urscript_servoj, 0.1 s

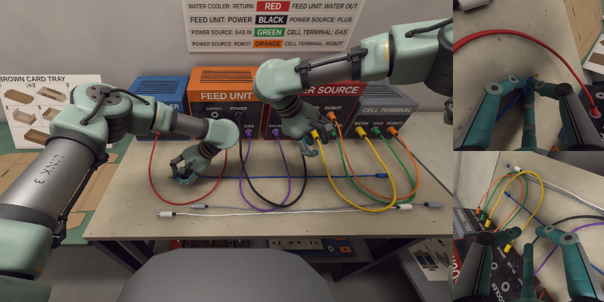R joints 115 22 -121 100 144 -131 26, 496 -251 169, 1 -65 -76, 0 76 -65, 28, tips 0 -22 146, 19 11 147, -19 11 147. L joints 94 7 -120 85 132 -127 31, 505 161 19, 0 66 -75, 0 75 66, 9, tips 0 10 144, 13 -5 146, -13 -5 146. Torso joints 342. Base. Head 0 45. Camera 109 0 529, 71 0 -71, 0 -100 0
servoj([2.0112, 0.3768, -2.1110, 1.7423, 2.5106, -2.2936, 0.4604]) # right
rq_move(204) # right
set_thumb([0.000, -0.022, 0.146]) # right
set_index([0.019, 0.011, 0.147]) # right
set_middle([-0.019, 0.011, 0.147]) # right
servoj([1.6460, 0.1215, -2.0898, 1.4773, 2.3083, -2.2119, 0.5440]) # left
rq_move(238) # left
set_thumb([0.000, 0.010, 0.144]) # left
set_index([0.013, -0.005, 0.146]) # left
set_middle([-0.013, -0.005, 0.146]) # left
set_torso([0.342])
set_base([0.000, 0.000, 0.0000])
set_head([-0.0011, 0.7796])

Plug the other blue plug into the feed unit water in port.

servoj([2.0123, 0.3772, -2.1112, 1.7442, 2.5109, -2.2932, 0.4615]) # right
set_index([0.020, 0.011, 0.147]) # right
servoj([1.6759, 0.0704, -2.1367, 1.4483, 2.3732, -2.2477, 0.5634]) # left
rq_move(255) # left
set_thumb([0.000, 0.007, 0.143]) # left
set_index([0.001, -0.001, 0.140]) # left
set_middle([-0.002, -0.001, 0.141]) # left
